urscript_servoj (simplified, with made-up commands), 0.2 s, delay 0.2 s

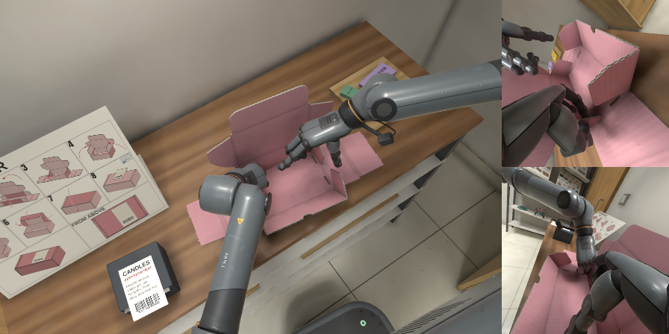R joints 55 62 -78 109 106 -26 -28, 492 -47 113, -12 27 -96, 38 90 21, 94, tips 16 -21 118, 30 115 119, 6 63 104, -12 37 83. L joints 11 27 -35 102 34 -56 -58, 546 104 32, 47 17 -87, -9 99 14, 0, tips 17 -33 107, 24 -50 108, 6 -45 62, -14 -42 56. Torso joints 762. Base. Camera 158 201 858, 46 -15 -88, -43 -90 -7
right: servoj([0.9676, 1.0769, -1.3661, 1.9060, 1.8471, -0.4485, -0.4964])
right: rq_move(6)
right: set_thumb([0.016, -0.021, 0.118])
right: set_index([0.030, 0.115, 0.119])
right: set_middle([0.006, 0.063, 0.104])
right: set_ring([-0.012, 0.037, 0.083])
left: servoj([0.1898, 0.4776, -0.6163, 1.7848, 0.5884, -0.9691, -1.0072])
left: rq_move(255)
left: set_thumb([0.017, -0.033, 0.107])
left: set_index([0.024, -0.050, 0.108])
left: set_middle([0.006, -0.045, 0.062])
left: set_ring([-0.014, -0.042, 0.056])
set_torso([0.762])
set_base([0.000, 0.000, 0.0000])

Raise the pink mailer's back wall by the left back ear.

right: servoj([0.7783, 1.1916, -1.2058, 1.9674, 2.0707, -0.3597, -0.5507])
right: rq_move(0)
right: set_thumb([0.016, -0.021, 0.119])
right: set_index([0.031, 0.121, 0.116])
right: set_middle([0.006, 0.079, 0.111])
right: set_ring([-0.012, 0.036, 0.090])
left: servoj([0.1965, 0.4740, -0.6196, 1.7632, 0.5956, -0.9646, -1.0134])
left: set_thumb([0.018, -0.041, 0.104])
left: set_index([0.023, -0.043, 0.104])
left: set_middle([0.006, -0.044, 0.064])
left: set_ring([-0.013, -0.042, 0.057])
set_base([0.000, 0.000, 0.0007])
